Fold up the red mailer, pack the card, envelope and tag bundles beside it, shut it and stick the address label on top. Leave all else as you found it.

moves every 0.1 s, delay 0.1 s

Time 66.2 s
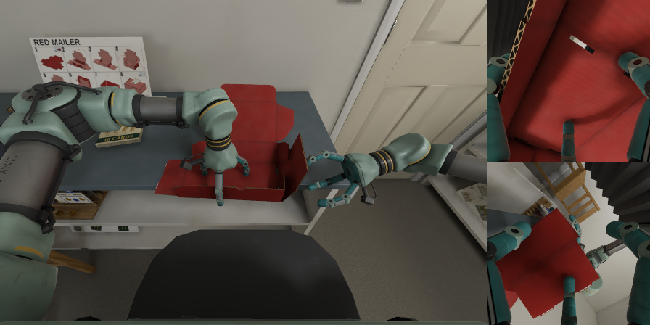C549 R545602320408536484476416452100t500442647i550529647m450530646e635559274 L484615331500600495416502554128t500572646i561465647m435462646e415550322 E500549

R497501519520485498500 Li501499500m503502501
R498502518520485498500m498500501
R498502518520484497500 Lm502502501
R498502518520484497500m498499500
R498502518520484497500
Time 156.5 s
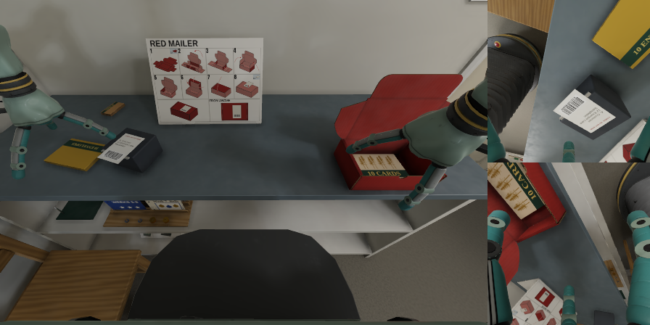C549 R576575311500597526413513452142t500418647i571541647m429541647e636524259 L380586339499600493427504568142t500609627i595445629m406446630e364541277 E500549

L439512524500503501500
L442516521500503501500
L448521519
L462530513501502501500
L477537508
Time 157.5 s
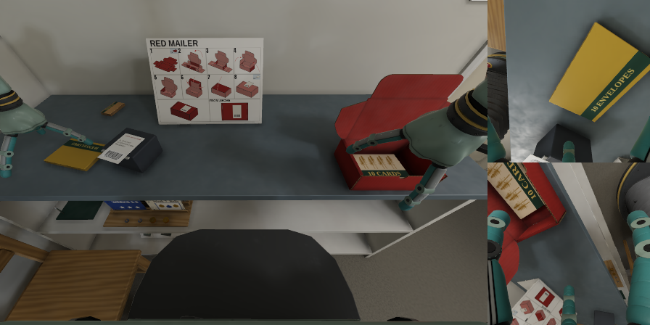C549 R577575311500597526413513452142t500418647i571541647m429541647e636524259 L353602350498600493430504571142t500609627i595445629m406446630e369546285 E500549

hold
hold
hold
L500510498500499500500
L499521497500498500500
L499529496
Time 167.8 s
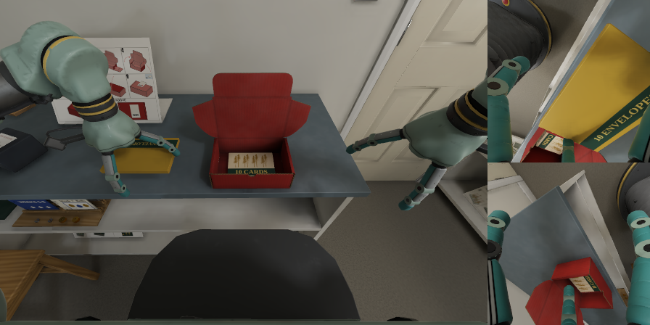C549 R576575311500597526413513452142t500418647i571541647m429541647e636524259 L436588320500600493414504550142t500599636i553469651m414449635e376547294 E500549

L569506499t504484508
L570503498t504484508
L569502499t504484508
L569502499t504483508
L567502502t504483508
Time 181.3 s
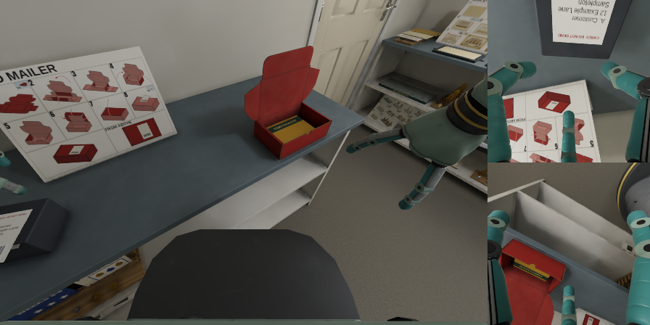C549 R577575312501597526413513452142t500418647i571541647m429541647e636524258 L370581306493597523431512428088t500552647i545474647m455474646e353548231 E500549

B497515490
hold
hold
hold
hold
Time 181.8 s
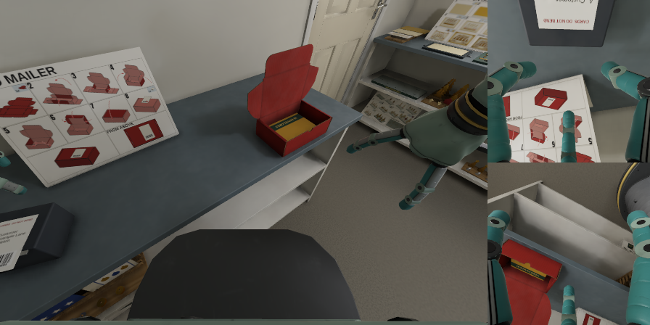C549 R577575312500597526413513452142t500418647i571541647m429541647e636524259 L369581306493597523431512428088t500552647i545474647m455474646e353548230 E500549

hold
hold
hold
hold
hold
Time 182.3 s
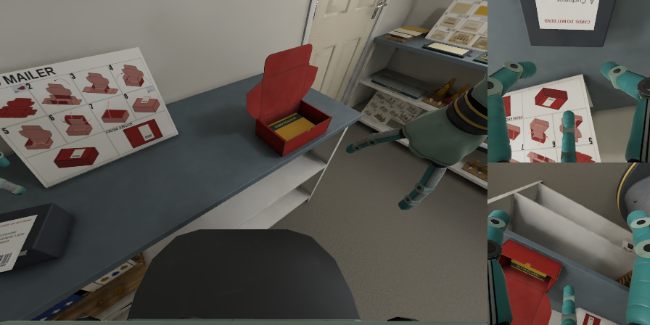C549 R577575312501597526413513452142t500418647i571541647m429541647e636524260 L369581306493597523431512428088t500552647i545474647m455474646e353548229 E500549

L478501498505500502500
L455504497509500503500
L434507495513500504500
L427507494515500504500
L425507495515500505500e506507466
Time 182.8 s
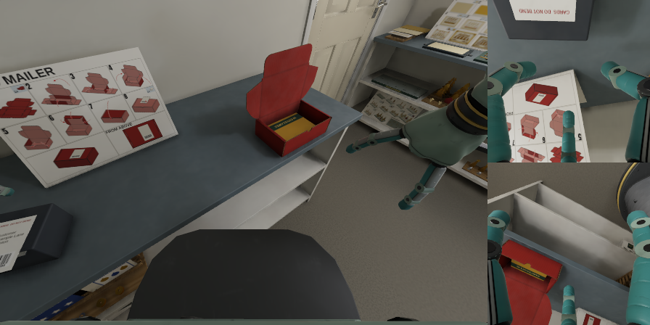C549 R576575312500597526413513452142t500418647i571541647m429541647e636524259 L359582306491595529431515429088t500552647i545474647m455474646e354548222 E500549

L425507497515500505500e505509475
L426507500514500505500e503512485
L426506504514500505500
L427504509512499505500
L428503515511499504500
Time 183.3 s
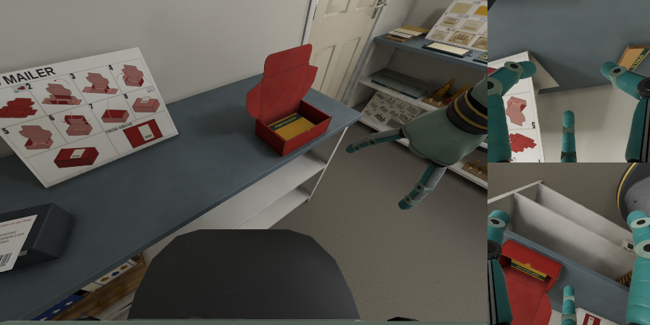C549 R577575312500597526413513452142t500418647i571541647m429541647e636524260 L327585307486586548429526434088t500552647i545474647m455474646e356551213 E500549

L429501520509499504500
L430501524509500503500
L433503525508500503500
L439507524507500503500
L455521519
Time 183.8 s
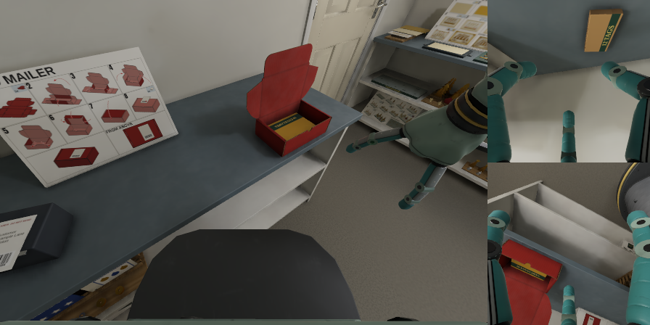C549 R577574312500597526413513452142t500418647i571541647m429541647e636524260 L302586314483580558429531437088t500552647i545474647m455474646e354552225 E500549

L472532512503499502500
L487530506
hold
hold
hold
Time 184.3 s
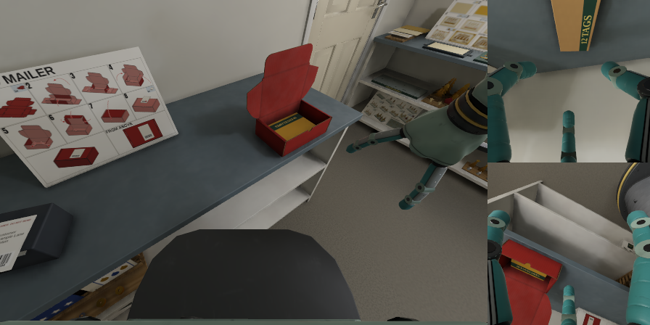C549 R577574312500597526413513452142t500418647i571541647m429541647e636524259 L289596319481577561429532438088t500552647i545474647m455474646e353552236 E500549

hold
hold
hold
hold
L499509497500499500500
L497520495500497500500
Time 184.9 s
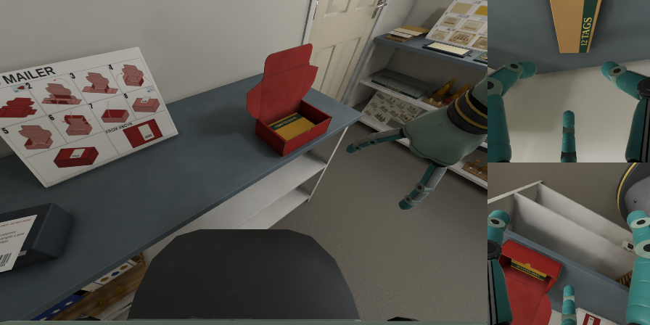C549 R577574312500597526413513452142t500418647i571541647m429541647e636524259 L289597320481577561429532438088t500552647i545474647m455474646e353552237 E500549

L496528494500496500500
L496528495
L498523497
L500520498
L501517499
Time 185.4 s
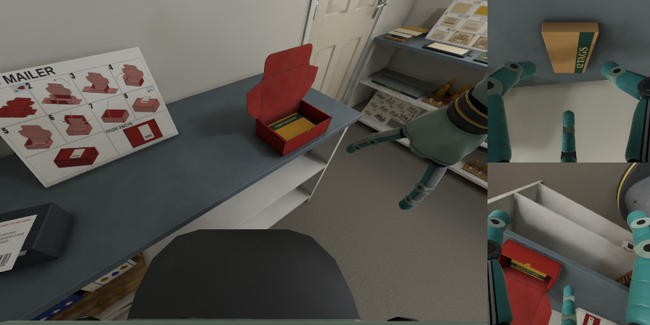C549 R577574312500597526413513452142t500418647i571541647m429541647e636524259 L288607318479577560431532435088t500552647i545474647m455474646e353554237 E500549

L501515499
L501510499
hold
L501503499500500500500
hold
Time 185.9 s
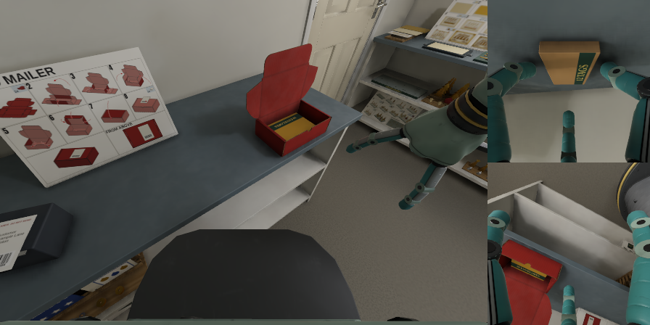C549 R576575312500597526413513452142t500418647i571541647m429541647e636524260 L287611318478577561431532435087t500551647i544473646m455474646e353554238 E500549

hold
Lt500502500
Lt500496500i497503500m504502500
Lt500488500i490507500m510506500
Lm510506500
Lt500488500i490507500m510506500
Lt500488500i490507500m510506500
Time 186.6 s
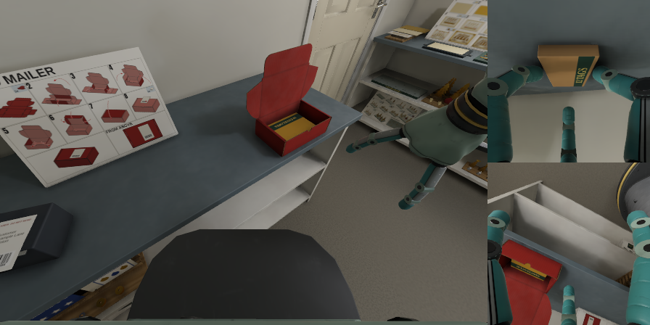C549 R577575312500597526413513452142t500418647i571541647m429541647e636524260 L287612318479577560431532435063t500538646i534479646m465480646e353554238 E500549

Lt500488500i490506500m510506500
Lt500499500i500501500
Lt500496498i493507497m504503498
Lt500490496i485512494m509505495
Lt500485494i480514492m514508493
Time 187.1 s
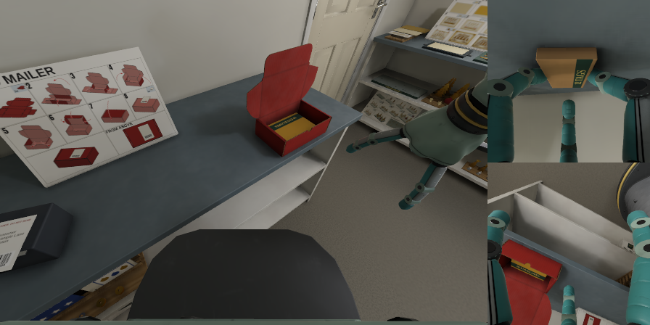C549 R577574312500597526413513452142t500418647i571541647m429541647e636524259 L288612318479577560431532435050t500534647i531480646m475486645e353554238 E500549

Lt500485495i483514493m511506495
Lt500483495i484518493m508505497
Li486520493m503502499
Li487521493m502501500
hold
hold
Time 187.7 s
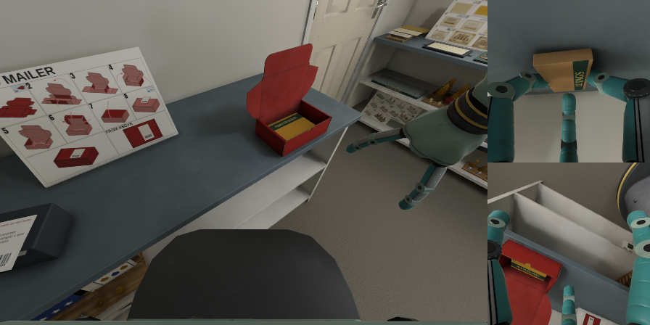C549 R577574312500597526413513452142t500418647i571541647m429541647e636524259 L288612318479577560431532435036t500532646i526478646m489494640e353554238 E500549

L501491499i488522493
L502482499
L506463497
L512448495
Re500499501 L525444490499501500500i487522492e501496470
L537449485497503500500
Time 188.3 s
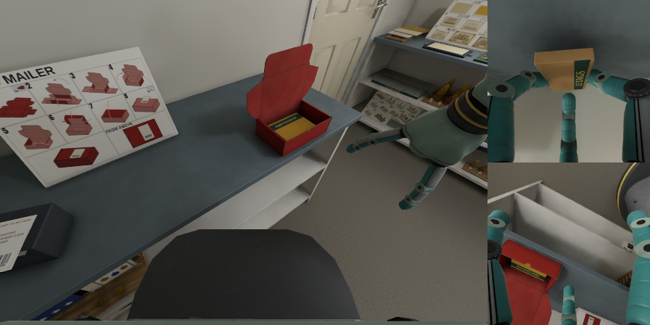C549 R577574312501597526413513452142t500418647i571541647m429541647e636524259 L290602318479577561431532435037t500533646i527479646m489494640e353552232 E500549

L551462480496505499500
L561473477494507499500
L568480477493508499500i488523492
L572482479493509498500
L574484483493508498500e507495470
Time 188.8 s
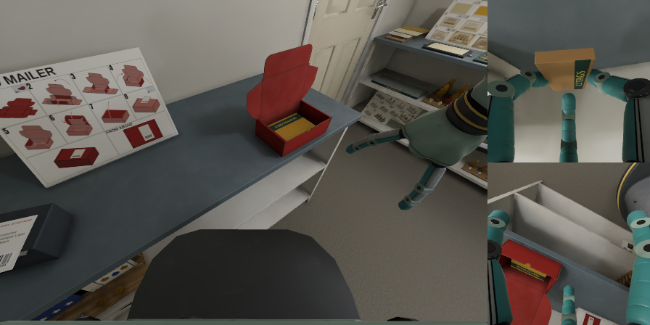C549 R577575312501597526413513452142t500418647i571541647m429541647e636524260 L307590311483580557427529438037t500533647i527480646m489494640e355552218 E500549

L575485487494508498500
L576487492494508498500
L576488497494507498500
L576489501494507498500
L576490506495506498500e497497511
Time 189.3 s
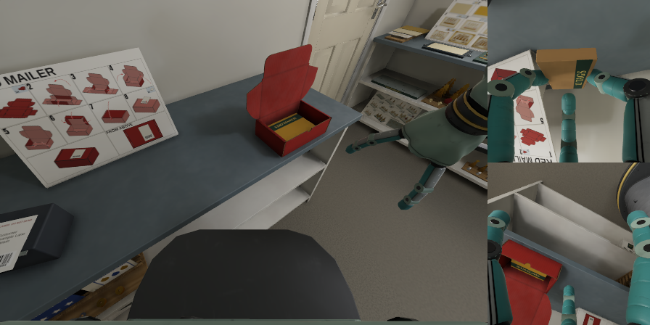C549 R577575312501597526413513452142t500418647i571541647m429541647e636524260 L338584306490585551421525443037t500533647i529481646m489494640e357549208 E500549

L575491512496506498500
L573492518496505499500
L569493525497505499500
L567495532497504499500
L564497538497503499500
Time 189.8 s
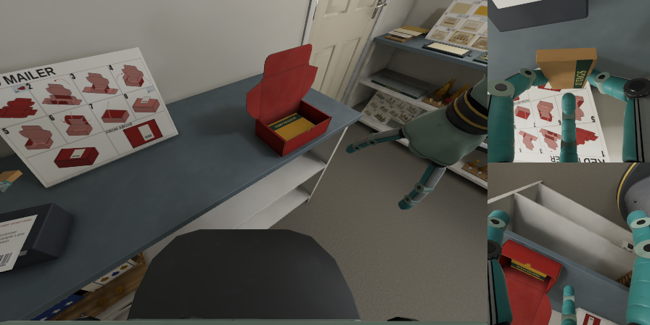C549 R577575312500597526413513452142t500418647i571541647m429541647e636524260 L367581312495588547418523448037t500533647i529481646m489494640e354548221 E500549

L563498542498503499500t499482494i487522493
L562499544498503499500
L559499543
L544498531499502499500
L526498517
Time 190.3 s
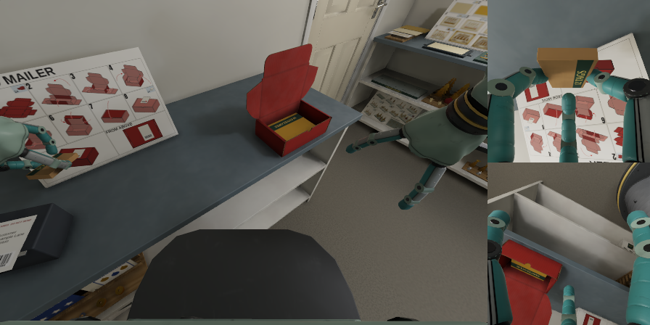C549 R576575312501597526413513452142t500418647i571541647m429541647e636524259 L391581328497590544416522450038t500533647i531482647m489494640e354551250 E500549

hold
hold
hold
hold
hold
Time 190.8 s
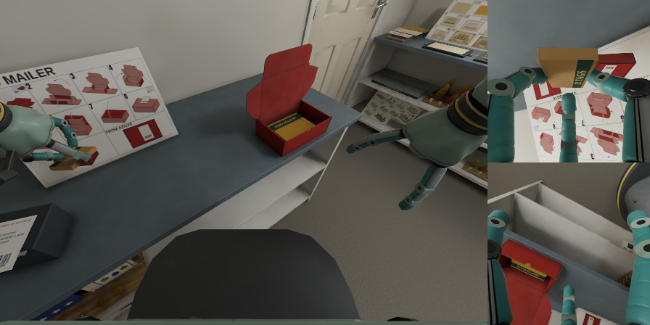C549 R576575311500597526413513452142t500418647i571541647m429541647e636524259 L395581331498590544416522451038t500533647i531482647m489494640e355552253 E500549

hold
L500499500
hold
Li484521491
hold
L500499499
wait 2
B500498501
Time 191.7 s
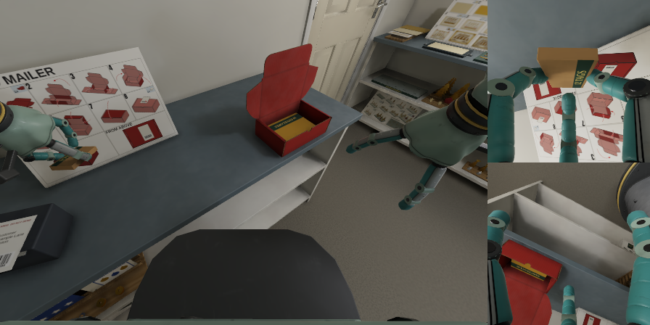C549 R576575311500597526413513452142t500418647i571541647m429541647e636524259 L395581331498590544416522451038t500533647i531482647m489494640e355552253 E500549

B501493505
B503485510
B505477515
L504497500500500501500 B506468520
B507461525
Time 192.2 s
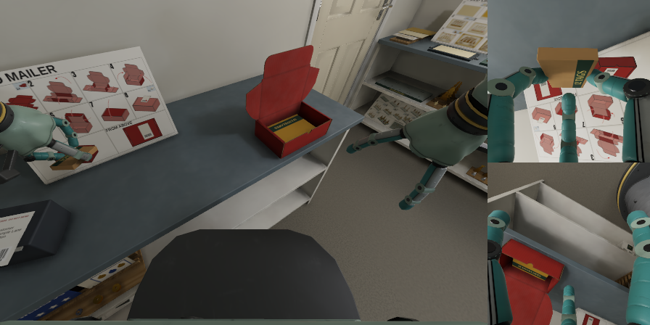C549 R577575312501597526413513452142t500418647i571541647m429541647e637525259 L395581331498590544416522451038t500533647i531482647m489494640e356552254 E500549

B509453530
B511447535
B512441539
B513437542
B514432544
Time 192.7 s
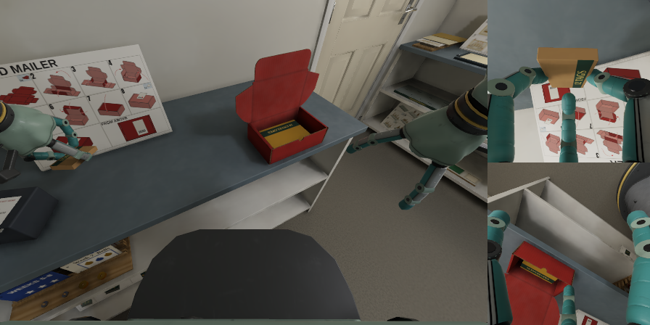C549 R577575312501597526413513452142t500418647i571541647m429541647e636524259 L395581331498590544416522451038t500533647i531482647m489494640e355552254 E500549

B516429547
B516426548
B516424549
B516424550
B517424550
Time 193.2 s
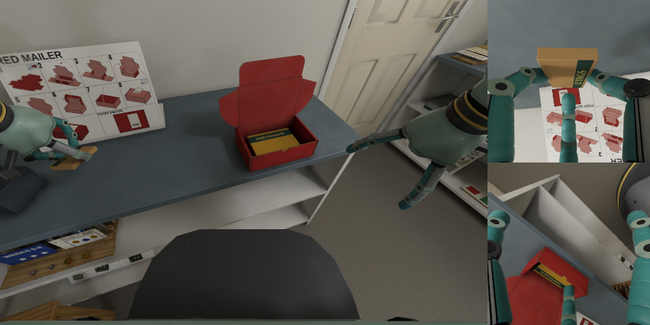C549 R577575312500597526413513452142t500418647i571541647m429541647e632524257 L395581331498590544416522451038t500533647i531482647m489494640e352552256 E500549

B516426549
Li483520491 B516428547
B515431545
B514434543
B512440540
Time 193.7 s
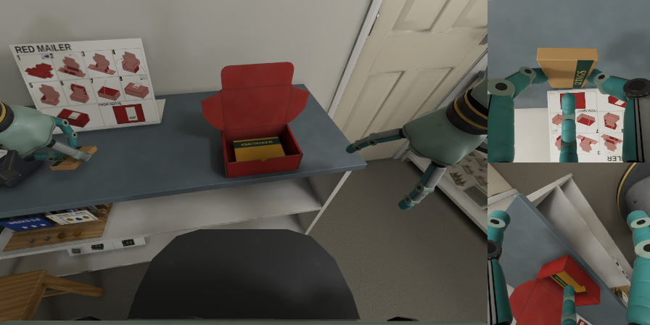C549 R576575312500597526413513452142t500418647i571541647m429541647e635524259 L395581331497590544416522451038t500533647i531482647m489494640e354552253 E500549

B511446536
B510452531
B508458527
B506466522
B505474517
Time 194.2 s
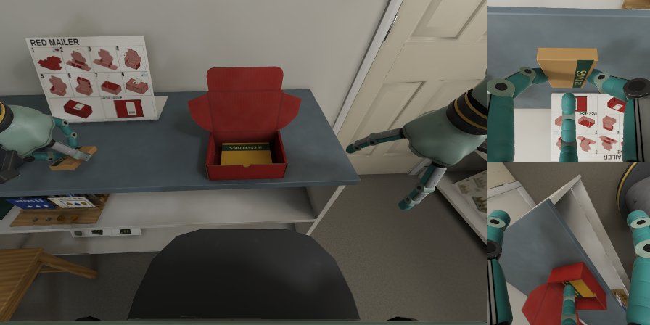C549 R576575311500597526413513452142t500418647i571541647m429541647e635524259 L394581331497590544416522451038t500533647i531482647m489494640e354552253 E500549

B504482512
B502490507
hold
hold
hold
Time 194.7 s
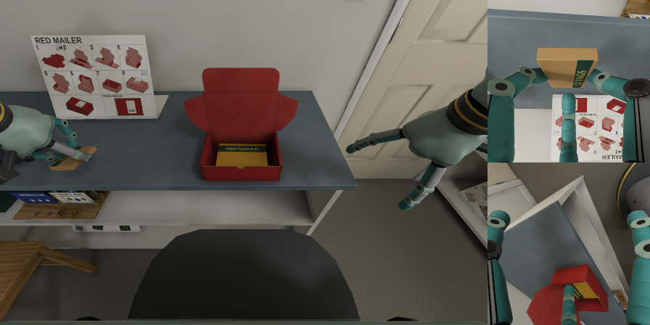C549 R576575311500597526413513452142t500418647i571541647m429541647e636524259 L395581331498590544416522450038t500533647i531482647m489494640e355552253 E500549

hold
hold
hold
hold
hold
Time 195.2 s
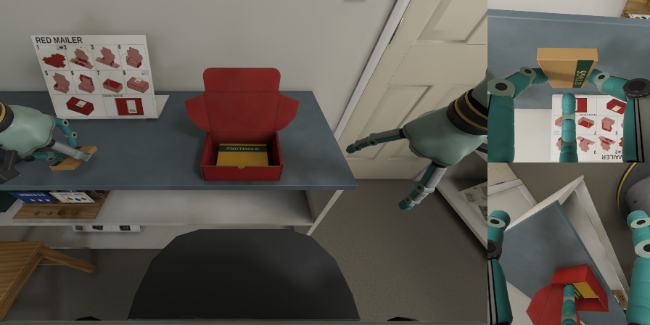C549 R576575311500597526413513452142t500418647i571541647m429541647e636524259 L395581331498590544416522451038t500533647i531482647m489494640e355552253 E500549

L520499509500506500500
L540500519500512500500
L558501529499517500500
L565501531499519500500
L567501529499518500500
L568501524500517500500
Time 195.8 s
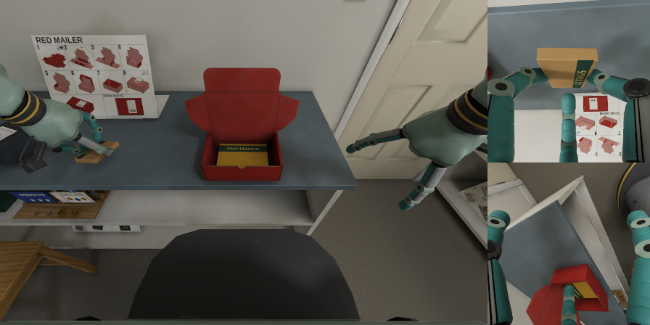C549 R576575312500597526413513452142t500418647i571541647m429541647e636524259 L411582339505590543409521465038t500533647i531482647m489494640e361554272 E500549

L570501518500516500500
L571501514500514500500
L573501510500512500500
L573502507500511500500
L573502505500510499500e545497549
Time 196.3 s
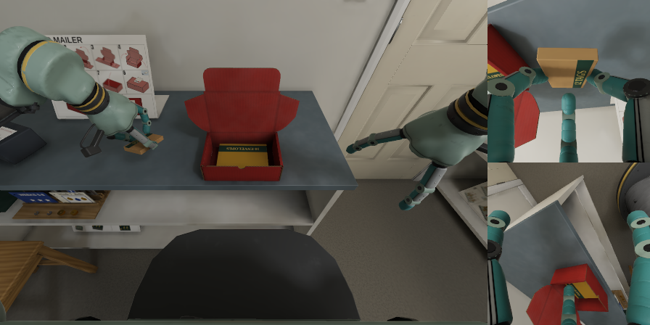C549 R576575311500597526413513452142t500418647i571541647m429541647e636524259 L439583346513591540404521484038t500533647i531482647m489494640e375555294 E500549

L572502504500509499500e549497547
L570502504500508499500
L567503505500507500500
L564503505
L560503505500503500500
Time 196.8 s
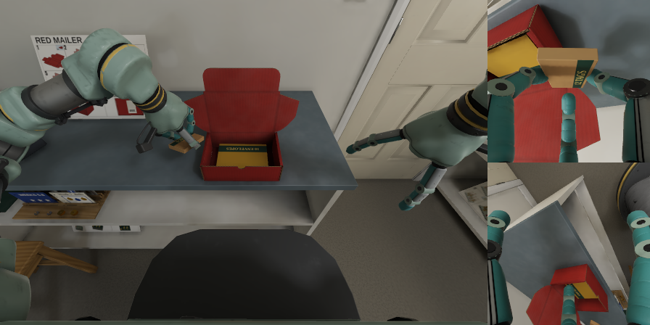C549 R576575311500597526413513452142t500418647i571541647m429541647e636524259 L464584348517591538402521494038t500533647i531482647m489494640e390554308 E500549

L557504505
L554504506501501499500
L552505506
L550506507502500499500
L542512508504500498500
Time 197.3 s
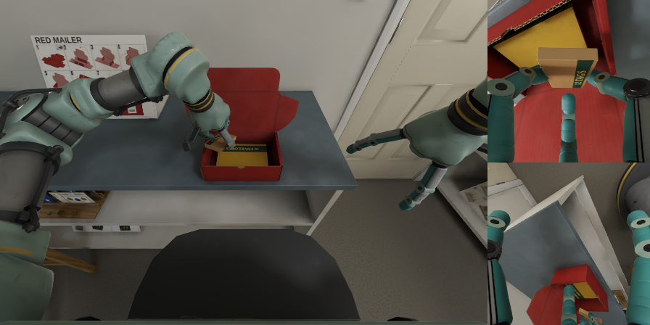C549 R576575311500597526413513452142t500418647i571541647m429541647e635524259 L488586350518591538402521497038t500533647i531482647m489494640e413554320 E500549

L533518509506500497500
L521525510508500496500
L512530509509500496500
L505531508507500496500
L502529505
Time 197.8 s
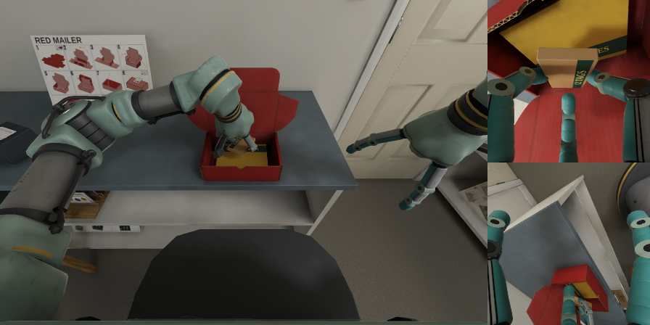C549 R576575311500597526413513452142t500418647i571541647m429541647e635524259 L500595354522586545403525498038t500533647i531482647m489494640e419563322 E500549

L500523502
L500517500t500483494i482520490
L499513499501500500500
L499510499
L499507499
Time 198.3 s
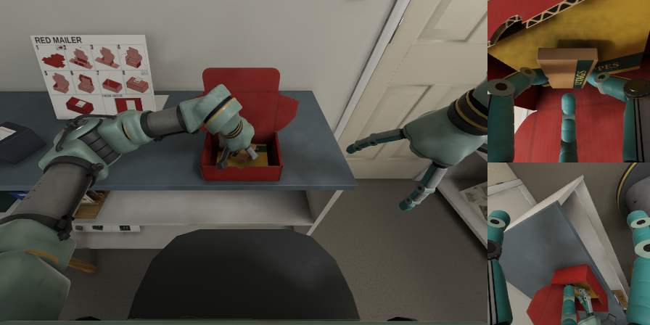C549 R576575311500597526413513452142t500418647i571541647m429541647e635524259 L500603356523585548404527499038t500533647i530481647m489494640e419569321 E500549

hold
hold
hold
hold
hold
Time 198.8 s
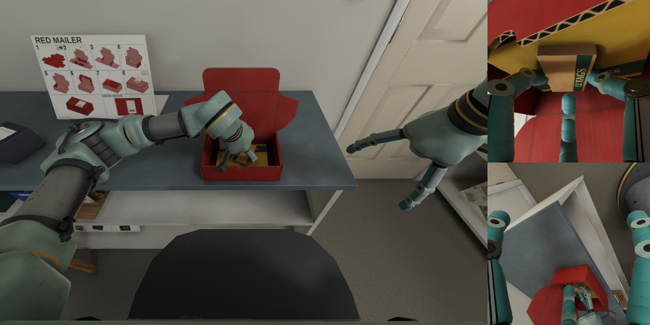C549 R576575311500597526413513452142t500418647i571541647m429541647e635524259 L500605356523585548404527499038t500533647i529481646m489494640e419570320 E500549

hold
L498498499
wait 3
Li484521491
hold
hold
Lt500491498i491509497
Lt500499500i499500500
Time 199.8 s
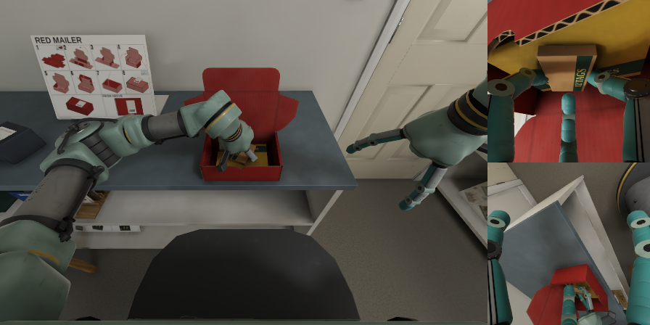C549 R576575311500597526413513452142t500418647i571541647m429541647e635524259 L500605356523585548404527499038t500533647i530481646m489494640e418570320 E500549

Lt500502500i501500500m499499500
Lt500503500i503500500m497498501
Lt500504500i503500500m496498501
Lt500507500i507497500m487493503
Lt500513500i510496500m479488505
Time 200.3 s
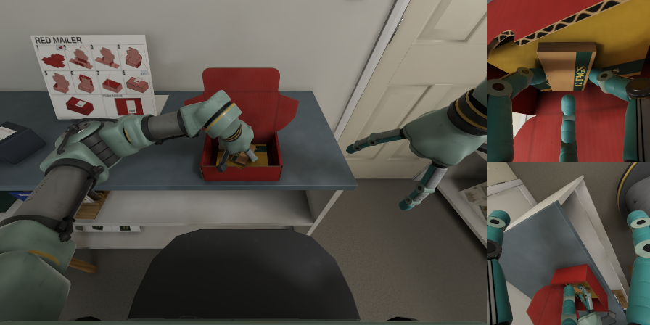C549 R576575311500597526413513452142t500418647i571541647m429541647e635524259 L500605356523585548404527499048t500538647i534478647m484491641e418570320 E500549

Lt500513499i507498500m480488505
L499500499t500511499i502500500m485491503
Lt500508500i500501500
Li500502500m496498501
hold
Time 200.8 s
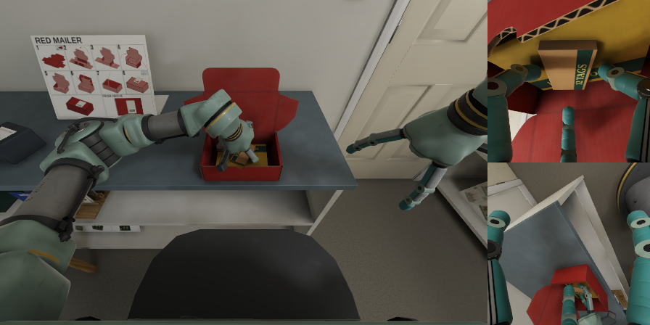C549 R576575311500597526413513452142t500418647i571541647m429541647e635524259 L500604356523585548404526499076t500549646i539478647m462478647e418570321 E500549

L499500499t500500501i498502499m500500501
L499498499t500495500i494504499m505503499
L499497499t500491499i489506498m510506498
L499495499t500497500i502498501m498499500
L499490498
L499483497
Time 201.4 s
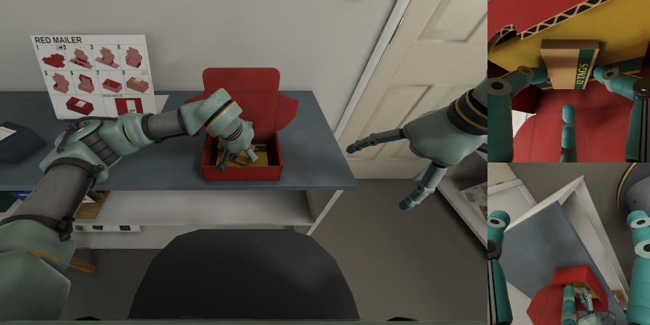C549 R576575311500597526413513452142t500418647i571541647m429541647e635524259 L500604355523585548404526499065t500543646i534480646m466480646e419569320 E500549

L498475495498500501500
L496467492495500502500
L495463490493501504500
L493463489492504506500
L492469489493508507500
